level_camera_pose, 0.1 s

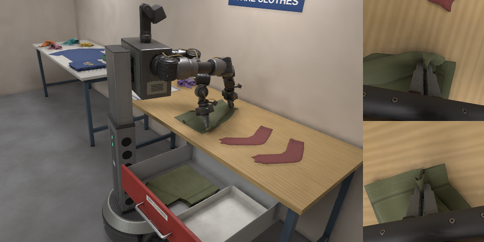R 386 760 1853, 20 93 30, 63 12 -77, 5. L 191 761 1511, 23 93 -27, -77 1 -63, 4. Base. Camera 968, 2 44 90, 100 -4 0
R596690713520593530563512423005 L548690628523593473423501437004 B500500500

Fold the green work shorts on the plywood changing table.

R596689713520593530563512423000 L547689628522593472422500437000
